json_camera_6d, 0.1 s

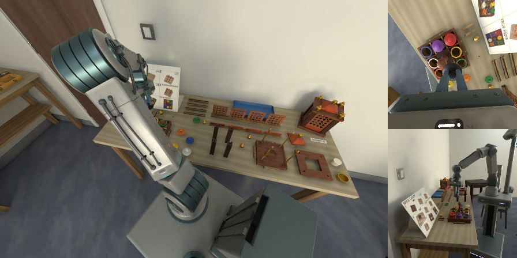R -248 -135 760, -1 61 79, 58 -64 50, 16. Base. Head -55 52. Camera 743, 0 -62 -79
{"arm": {"position": [-0.248, -0.135, 0.760], "rotation": [-0.814, -0.463, 0.352, 0.581, -0.640, 0.502], "gripper": 0.016}, "base": [0.000, 0.000, 0.000], "head": [-0.953, 0.907]}

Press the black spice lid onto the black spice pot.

{"arm": {"position": [-0.220, -0.093, 0.765], "rotation": [-0.814, -0.459, 0.355, 0.580, -0.642, 0.502], "gripper": 0.000}, "base": [0.000, 0.000, 0.000], "head": [-0.953, 0.907]}
